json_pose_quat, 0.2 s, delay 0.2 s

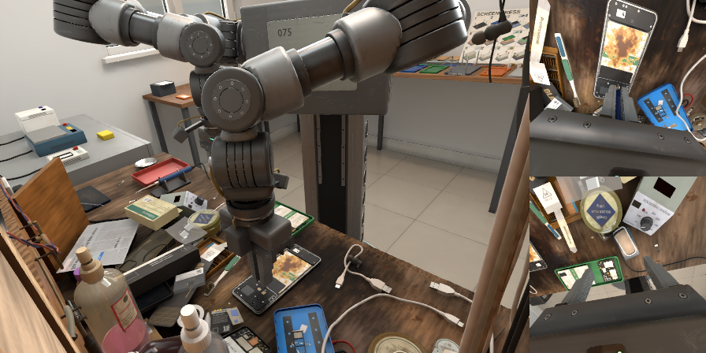R 370 -140 92, 0 0 -100, -41 -91 0, 88. L 578 25 43, 0 0 -100, 38 93 0, 8. Base. Camera 912 215 425, -80 -39 -47, -38 92 -11
{"right": {"position": [0.370, -0.140, 0.092], "rotation": [0.001, -0.978, 0.208, 0.000], "gripper": 0.088}, "left": {"position": [0.578, 0.025, 0.043], "rotation": [0.000, -0.193, -0.981, 0.001], "gripper": 0.008}, "base": [0.000, 0.000, 0.000]}

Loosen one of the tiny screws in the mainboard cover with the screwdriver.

{"right": {"position": [0.371, -0.140, 0.092]}, "left": {"position": [0.579, 0.025, 0.045], "rotation": [0.004, -0.525, -0.851, 0.000], "gripper": 0.000}}
